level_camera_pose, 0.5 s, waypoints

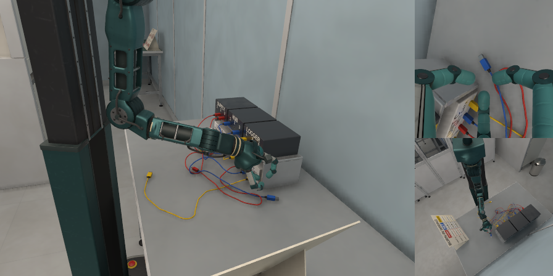R 202 515 777, 55 84 6, -82 55 -14, 28, tips 0 -23 136, 19 11 137, -19 11 136. Base. Camera 596, 1 42 91, 100 -3 0
R550629444555584506418555486028t500500500i500500500m500500500 B500500500

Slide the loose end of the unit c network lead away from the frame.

R553640448560580508421560490028
